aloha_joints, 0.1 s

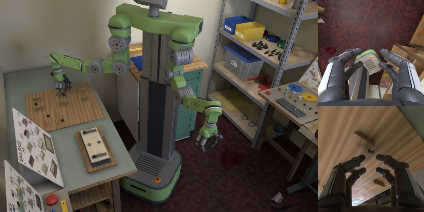R joints 78 -2 69 32 129 139 -129, 176 -615 874, 1 18 -98, -100 4 0, 24, tips 18 -20 147, 18 20 147, -18 20 146, -18 -21 147. L joints 48 -27 80 64 111 159 -150, 325 471 945, 0 0 -100, 85 -52 0, 40, tips 18 28 147, 18 -28 146, -18 -28 146, -18 28 146. Torso joints 727. Base. Camera 1453 651 2031, -74 -31 -60, -41 91 4
[0.844, -0.477, 1.394, 1.124, 1.929, 2.776, -2.610, 0.31, 0.018, 0.028, 0.147, 0.018, -0.028, 0.146, -0.018, -0.028, 0.146, -0.018, 0.028, 0.146, 1.370, -0.030, 1.197, 0.553, 2.258, 2.424, -2.250, 0.19, 0.018, -0.020, 0.147, 0.018, 0.020, 0.147, -0.018, 0.020, 0.146, -0.018, -0.021, 0.147, 0.727, 0.000, 0.000, 0.000]

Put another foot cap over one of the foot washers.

[0.844, -0.477, 1.393, 1.124, 1.929, 2.776, -2.610, 0.32, 0.018, 0.028, 0.147, 0.018, -0.028, 0.146, -0.018, -0.028, 0.146, -0.018, 0.028, 0.146, 1.372, -0.019, 1.138, 0.575, 2.295, 2.371, -2.216, 0.20, 0.018, -0.021, 0.147, 0.018, 0.019, 0.147, -0.018, 0.019, 0.147, -0.018, -0.021, 0.147, 0.727, 0.000, 0.000, 0.000]
